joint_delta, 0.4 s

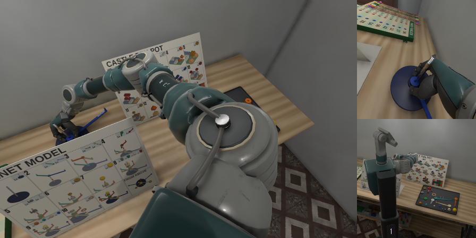R joints 65 33 -94 51 125 -36 -36, 646 -131 34, -19 25 -95, 82 57 -1, 29, tips 15 25 124, 24 69 125, 6 69 124, -10 43 56, -22 42 51. Torso joints 750. Base. Head -62 58. Camera 87 -65 696, 25 -47 -85, -88 -47 0

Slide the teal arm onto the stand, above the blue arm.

R502500501499500497500503t500498499i500501500m500501501r500498506l501498505 B500500500
